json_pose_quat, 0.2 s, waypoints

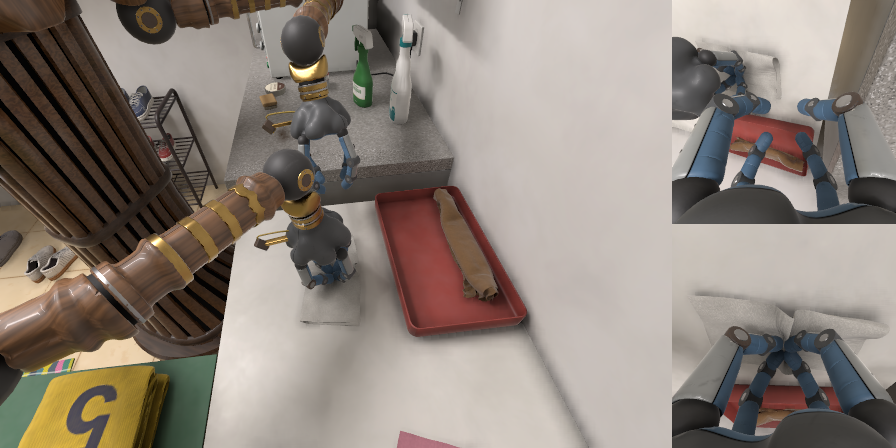R 671 -90 835, 19 5 -98, 33 94 12, 7, tips 0 -15 173, 13 1 173, 0 12 172, -11 0 172. L 615 76 959, 24 -24 -94, -90 30 -31, 59, tips 0 40 178, 40 0 179, 0 -39 179, -39 0 179. Base. Camera 834 -444 1419, -26 62 -74, 94 33 -5
{"right": {"position": [0.671, -0.090, 0.835], "rotation": [0.090, 0.173, 0.980, 0.043], "gripper": 0.007, "thumb": [0.000, -0.015, 0.173], "index": [0.013, 0.001, 0.173], "middle": [0.000, 0.012, 0.172], "ring": [-0.011, 0.000, 0.172]}, "left": {"position": [0.615, 0.076, 0.959], "rotation": [0.029, -0.565, 0.806, -0.172], "gripper": 0.059, "thumb": [0.000, 0.040, 0.178], "index": [0.040, 0.000, 0.179], "middle": [0.000, -0.039, 0.179], "ring": [-0.039, 0.000, 0.179]}, "base": [0.000, 0.000, 0.000]}

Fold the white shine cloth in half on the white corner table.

{"right": {"position": [0.669, -0.091, 0.834], "rotation": [0.085, 0.169, 0.981, 0.047], "gripper": 0.005, "thumb": [0.000, -0.014, 0.173], "index": [0.009, 0.000, 0.171], "middle": [0.000, 0.009, 0.171], "ring": [-0.008, 0.000, 0.171]}, "left": {"position": [0.616, 0.076, 0.958], "rotation": [0.029, -0.565, 0.807, -0.169], "gripper": 0.060, "index": [0.040, 0.000, 0.178], "middle": [0.000, -0.040, 0.179], "ring": [-0.040, 0.000, 0.179]}}
